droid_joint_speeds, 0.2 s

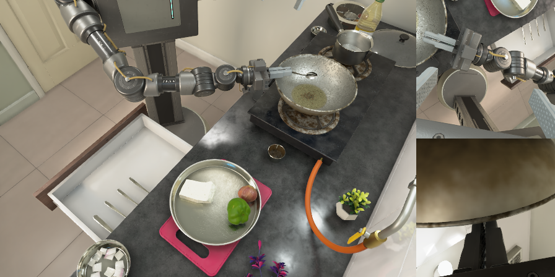R joints 67 -18 -83 69 1 -4 57, 494 393 376, 18 98 7, -98 19 -11, 3. L joints 165 41 -134 93 -76 59 138, 453 334 611, 18 -36 -92, -5 -93 35, 110. Torso joints 740. Camera 1138 -60 1053, -55 15 -82, 26 97 1

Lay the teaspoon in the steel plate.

[0.39, 0.21, -0.03, 0.10, -0.29, 0.17, -0.09, 1.00, 0.00, 0.00, 0.00, 0.00, 0.00, 0.00, 0.00, 0.00, 0.000]
